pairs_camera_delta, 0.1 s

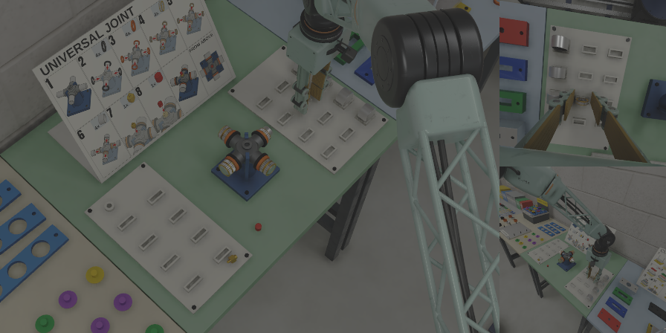R 139 -162 1641, -3 52 86, -68 62 -40, 44. Base. Camera 1359, 3 -51 -86

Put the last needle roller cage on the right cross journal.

grip=-22 | base forward=+0 left=+0 turn_left=+0.0
